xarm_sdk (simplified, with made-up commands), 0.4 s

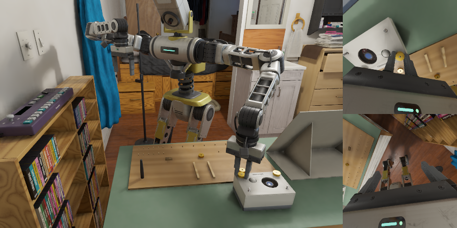R 320 -118 327, 0 0 -100, 0 -100 0, 110. L 390 547 82, 0 0 -100, 6 -100 0, 23. Base. Camera 1013 748 569, -71 -58 -40, -63 78 0
right.set_servo_cartesian([320.4, -118.2, 327.0, -180.0, 0.0, 0.0])
right.set_gripper_position(850)
left.set_servo_cartesian([390.3, 546.7, 82.2, -179.9, 0.1, 3.6])
left.set_gripper_position(177)
base.move(0.0, 0.0, 0.0)

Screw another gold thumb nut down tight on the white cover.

right.set_servo_cartesian([320.3, -118.3, 326.8, -180.0, 0.0, 0.0])
left.set_servo_cartesian([390.2, 546.8, 82.3, -179.8, 0.1, -51.5])
left.set_gripper_position(168)
